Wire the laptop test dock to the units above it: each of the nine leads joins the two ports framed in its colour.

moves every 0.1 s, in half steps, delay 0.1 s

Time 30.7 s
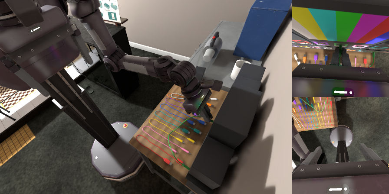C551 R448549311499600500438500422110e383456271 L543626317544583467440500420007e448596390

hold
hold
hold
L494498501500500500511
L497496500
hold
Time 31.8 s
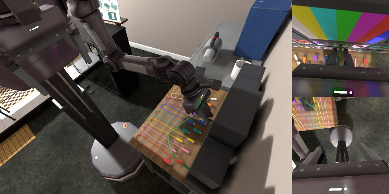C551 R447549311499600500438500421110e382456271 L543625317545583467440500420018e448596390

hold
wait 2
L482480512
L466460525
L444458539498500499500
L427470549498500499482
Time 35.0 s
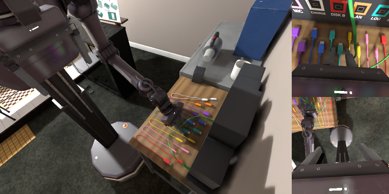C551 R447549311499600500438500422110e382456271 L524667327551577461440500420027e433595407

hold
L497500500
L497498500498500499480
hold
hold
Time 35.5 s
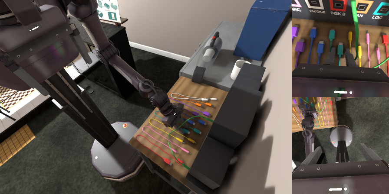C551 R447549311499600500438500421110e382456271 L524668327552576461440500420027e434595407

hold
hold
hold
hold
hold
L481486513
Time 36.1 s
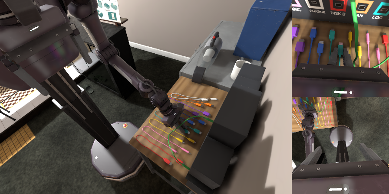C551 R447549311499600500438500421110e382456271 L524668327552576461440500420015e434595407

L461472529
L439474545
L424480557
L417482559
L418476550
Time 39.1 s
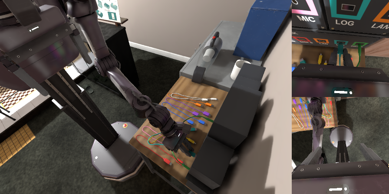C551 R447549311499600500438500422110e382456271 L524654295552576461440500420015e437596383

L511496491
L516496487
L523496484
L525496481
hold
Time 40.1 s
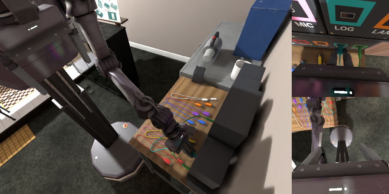C551 R446549312500600500438500421110e383456271 L526654294550578463440500420015e440595380

L496498502
L496498502
hold
L496496502
hold
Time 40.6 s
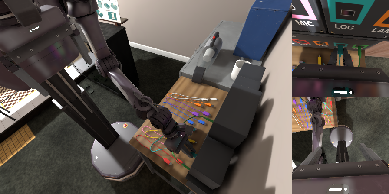C551 R447549311499600500438500422110e382456271 L526654294552576461440500420015e439596382

hold
L497496500500500500511
hold
L500496500
hold
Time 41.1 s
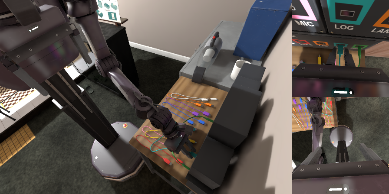C551 R447549311500600500438500421110e382456271 L526654294552577462440500420026e439596382

hold
hold
hold
hold
L496498502
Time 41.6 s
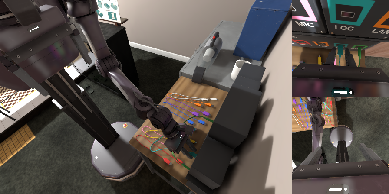C551 R447549311499600500438500422110e382456271 L526654294552576461440500420026e439596382

hold
hold
L486482510
L470466523500498500500
L449462538500494500500
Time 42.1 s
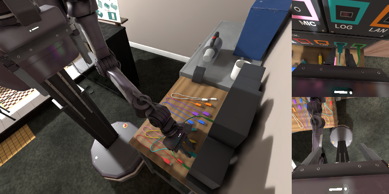C551 R447549311499600500438500421110e382456271 L524651295552576462440500420026e438596383

L434466549500492500474
L424476557500488500500
L422486560500486500500
L422492560500486500500
L425494562501484498500
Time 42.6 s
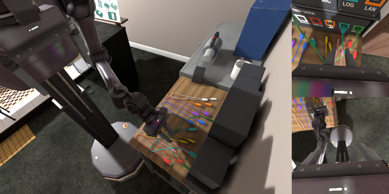C551 R447549311499600500438500421110e382456271 L504644310555577467449499414019e425596398

L438508571501482498500
L457524579500480500500
L487542581500480500500
L515554579500480500500
L533562572500482500500
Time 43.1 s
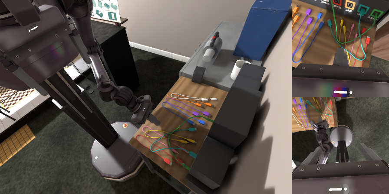C551 R447549311500600500438500421110e382456271 L494651330560576477465500406000e413591411

L544562563502482501500
L560550532502480501500
L574534498500480500500
L579516467500482500500
L579502450500486500527
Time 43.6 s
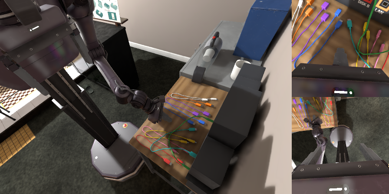C551 R447549311499600500438500422110e382456271 L510665339563577489483500402000e418593407

L574496450500488500500
L565496460500490500500
L552498475500494500500
L538498488
L519498497
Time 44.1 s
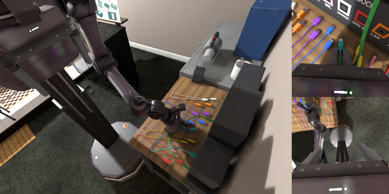C551 R447549311499600500438500421110e382456271 L529665328564577495492500400022e432596389

L504498501
hold
hold
hold
hold
L504506501500496500500
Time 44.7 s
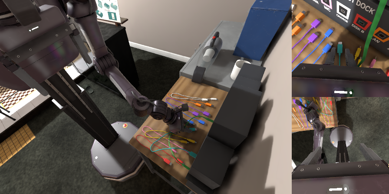C551 R447549311499600500438500421110e382456271 L531665328564577495492500400027e434596387

L510512500500492500500
L507514500
L503512502
L500508503
hold
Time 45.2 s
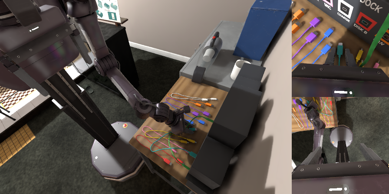C551 R447549311499600500438500422110e382456271 L533668328564577497495500400027e436596385

L497498500
L497498500500498500480
hold
hold
hold
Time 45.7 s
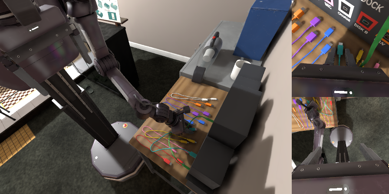C551 R447549311499600500438500421110e382456271 L532668328564577497496500400027e437596384

hold
hold
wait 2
L480484508500504500500
L457472516500506500500
L437476534500510500500
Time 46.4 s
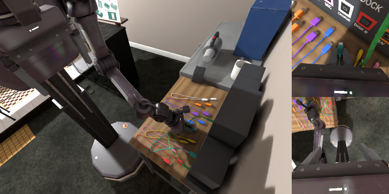C551 R447549311499600500438500421110e382456271 L531667328564577497495500400015e435596386

L424484549500516500500e443494582
L418490558498518499500
L420488559500518497500
L423472544501520498500
L432450521500522500500
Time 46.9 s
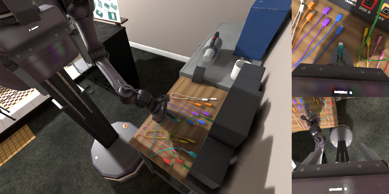C551 R447549311499600500438500421110e382456271 L511662341563577487481500402015e418593408

L454430485500522500500
L476420454500520500500
L493420434500518500500
L500426424500518500500
L502430421500520500500
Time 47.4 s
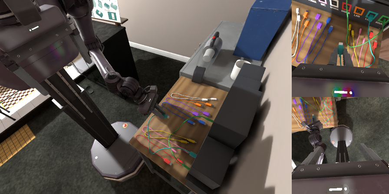C551 R447549311499600500438500422110e382456271 L500644335559577475461500408015e414589416

L505432420500520500500
L516440418500518500500
L529450417500516500500
L550468425500514500500
L566484434500510500500
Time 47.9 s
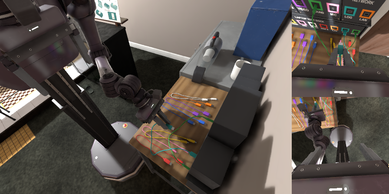C551 R447549311500600500438500421110e382456271 L504627312554577465446500416015e426596401

L566494444500508500500
L558500455498506499500
L543502469
L528500481
L514498490
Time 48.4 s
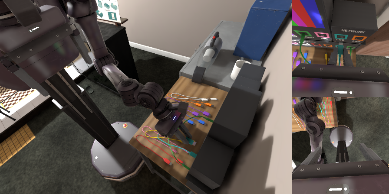C551 R447549311499600500438500421110e382456271 L521626297551577462440500420015e435596385

hold
hold
hold
L499500502
hold
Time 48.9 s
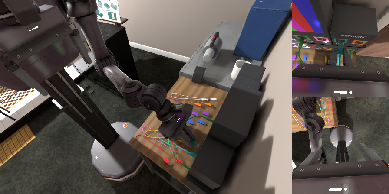C551 R447549311500600500438500421110e382456271 L523625296552577462440500420015e437596383

hold
hold
L499498502
L502500501
L506500499
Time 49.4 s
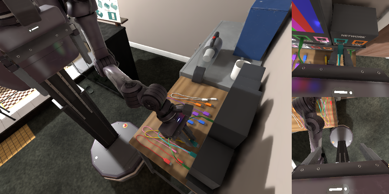C551 R447549311499600500438500422110e382456271 L523626296552577462440500420015e437596383

L505498496
L505498496
L506498495
L510498492
L515498489
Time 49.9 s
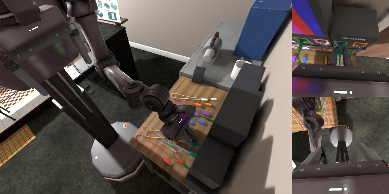C551 R447549311500600500438500421110e382456271 L525626295551577462440500420015e438596381

L520498485
L524498483
L520496485
L519496487
hold
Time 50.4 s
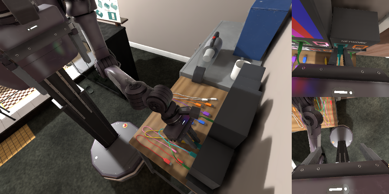C551 R446549312500600500438500421110e383456271 L526626294550578463440500420015e440595378

hold
L509498494
L500498500
L496498502
L496498502
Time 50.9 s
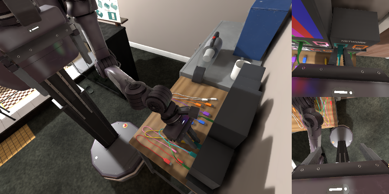C551 R447549311499600500438500422110e383456271 L526626294551577462440500420015e439595379

L496498502
L496498502
hold
hold
L497498500500500500511
L499496502
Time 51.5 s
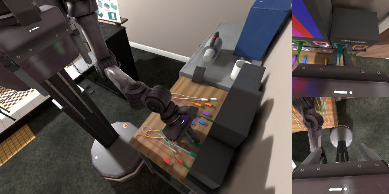C551 R447549311499600500438500422110e382456271 L526626294552577462440500420015e438595380

hold
L499496502
hold
hold
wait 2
L488480514
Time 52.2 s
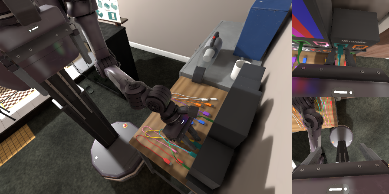C551 R447549311499600500438500421110e382456271 L526626294552577462440500420026e439595380

L477462533
L478458560
L487464578
L494480554e495502543
L499494519e522500535
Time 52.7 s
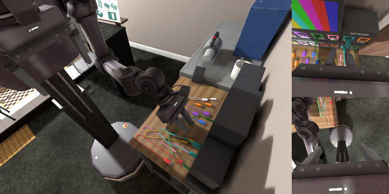C551 R447549311500600500438500421110e382456271 L522617307552577462440500420026e435596390

Le534500529
L502500501e529498528
L502498536e496498534
L503498580e443498529
L504506603
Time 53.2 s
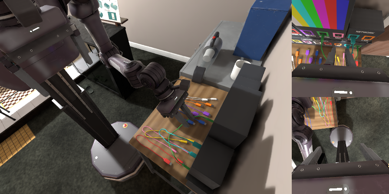C551 R447549311499600500438500422110e382456271 L523617313552577462440500420026e439596400

L508516603500498500500
L514530598
L521542593500498500500e445490467
L526556584e483496493
L531564578e511502515
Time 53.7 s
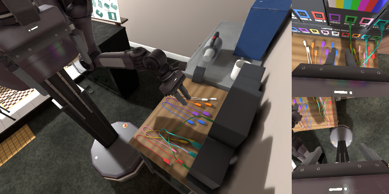C551 R447549311499600500438500422110e382456271 L527625341552577463442500419026e416594396

L534568570e523506519
L537572565500498500500
L538572561
L538572558
L536572550
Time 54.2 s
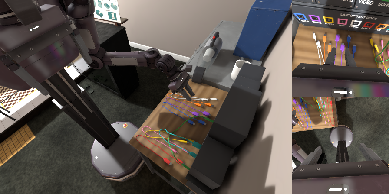C551 R447549311499600500438500421110e382456271 L537645360552577463442500418026e422595399

L534572539
L529558521
L521542505
L510522497
hold
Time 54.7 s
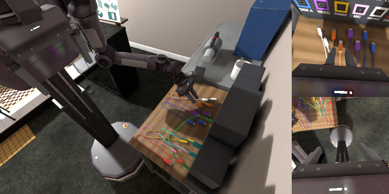C551 R447549311499600500438500421110e382456271 L546662366552577463442500418026e433596402

hold
L496498499
hold
hold
L503506495500498500500
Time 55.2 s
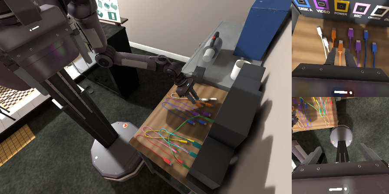C551 R447549311499600500438500421110e382456271 L546662366552577463442500418026e433596402

L510512490
L508518489
L505520493
L501516498
L498512499
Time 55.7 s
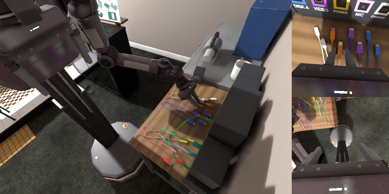C551 R447549311499600500438500422110e382456271 L548667364552577463443500418026e436596401

L497506500
hold
hold
L497502500500498500481
hold
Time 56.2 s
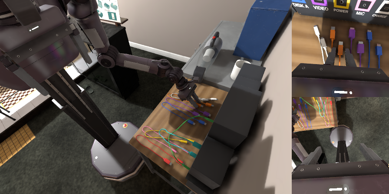C551 R447549311499600500438500421110e382456271 L548668364553576464443500418025e437596401

hold
hold
hold
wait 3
L494474501
L490446503
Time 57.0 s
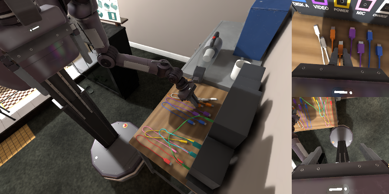C551 R447549311499600500438500421110e382456271 L548668364553576464444500417013e436596401

L481420503
L471406504e463498496
L460402501500502500500e460496491
L450406499
L435418491
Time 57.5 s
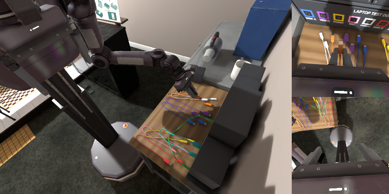C551 R447549311499600500438500421110e382456271 L542647365553577464443500418013e427596401

L425432482498502499500
L415462468e428480513
L409492456e426470536
L409512449e433462553
L411524445500502500500e448462554
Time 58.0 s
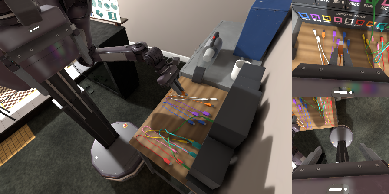C551 R447549311499600500438500422110e382456271 L521633358553576463442500418013e407590404

L414538445e458468532
L423546443e466478513
L433556443e495492518
L448562442500502500500e513506506
L491550435
